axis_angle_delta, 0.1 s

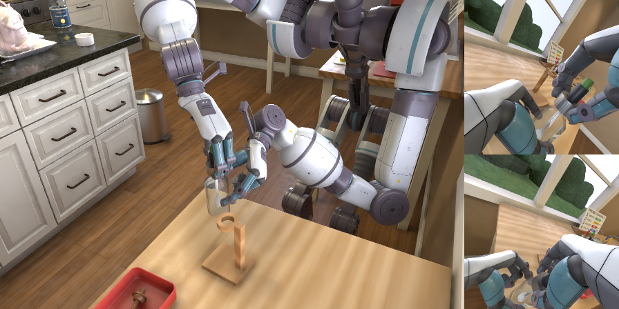R 663 -73 147, 0 0 -100, 45 89 0, 33, tips 22 32 153, 31 84 154, 6 86 155. L 656 -69 62, 79 -39 -46, -43 -90 4, 32, tips 22 -22 153, 21 -93 155, 9 -55 79. Base. Camera 1212 386 636, -67 -50 -54, -59 80 -1

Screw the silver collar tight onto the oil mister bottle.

right position: 0.1 -0.1 -0.1; rotation: -0.05 -0.03 -1.00 9.4; gripper: 1.7; thumb: 0.0 1.9 -0.5; index: -0.1 -1.3 -0.3; middle: 0.0 -0.9 -0.3
left position: -0.2 0.1 0.0; rotation: -0.43 0.87 0.26 0.1; gripper: 1.7; thumb: 0.2 -3.5 -0.9; index: 0.5 3.4 -0.9; middle: 0.0 0.0 0.0
base: 0.0 0.0 0.0
